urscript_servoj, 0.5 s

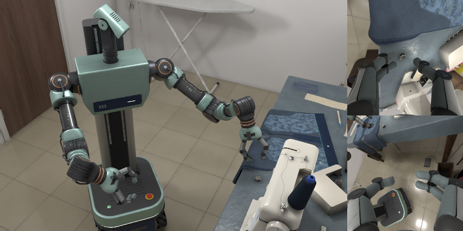R joints 56 -2 69 51 -110 63, 637 -43 126, 2 75 -66, 82 -40 -42, 40, tips 0 -29 130, 12 28 131, -12 28 131. L joints 38 41 95 32 -109 -128, 586 488 85, 38 16 -91, 52 78 35, 35, tips 0 26 146, 12 -25 146, -12 -26 147. Torso joints 483. Camera 1556 -199 1131, -77 26 -59, 32 95 0
servoj([0.9760, -0.0388, 1.2021, 0.8983, -1.9227, 1.0949]) # right
rq_move(175) # right
set_thumb([0.000, -0.029, 0.130]) # right
set_index([0.012, 0.028, 0.131]) # right
set_middle([-0.012, 0.028, 0.131]) # right
servoj([0.6625, 0.7096, 1.6503, 0.5537, -1.9044, -2.2314]) # left
rq_move(185) # left
set_thumb([0.000, 0.026, 0.146]) # left
set_index([0.012, -0.025, 0.146]) # left
set_middle([-0.012, -0.026, 0.147]) # left
set_torso([0.483])

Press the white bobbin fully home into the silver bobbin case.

halt
